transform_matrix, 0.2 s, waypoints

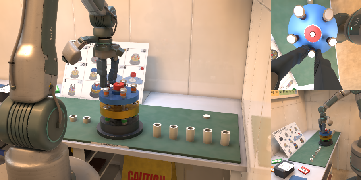R 468 126 186, -2 2 -100, -97 24 3, 24. Base. Camera -405 -563 556, 80 50 -34, 53 -85 -1
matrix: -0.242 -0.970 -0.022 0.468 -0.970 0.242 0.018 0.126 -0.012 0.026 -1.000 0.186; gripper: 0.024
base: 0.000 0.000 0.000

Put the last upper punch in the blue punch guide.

matrix: -0.248 -0.968 -0.032 0.468 -0.969 0.248 0.010 0.126 -0.002 0.033 -0.999 0.188; gripper: 0.034
